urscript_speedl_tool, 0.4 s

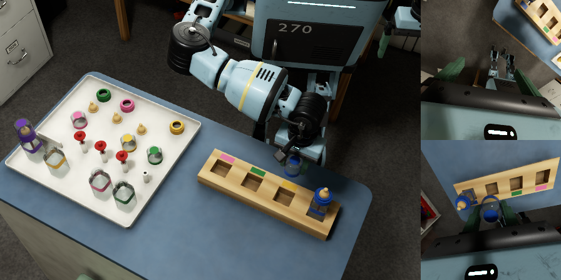R 214 1025 674, -1 100 0, -88 -1 47, 44. L 478 822 862, 0 100 0, -99 0 12, 110. Base. Camera 2019, 0 81 59, 100 0 0

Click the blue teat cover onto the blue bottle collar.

speedl(in_tool([-0.016, -0.197, 0.009, 0.00, 0.00, 0.00]), a=5) # right
rq_move(164) # right
speedl(in_tool([0.000, 0.000, 0.000, 0.00, 0.00, 0.00]), a=5) # left
rq_move(0) # left
set_base([0.000, 0.000, 0.000])
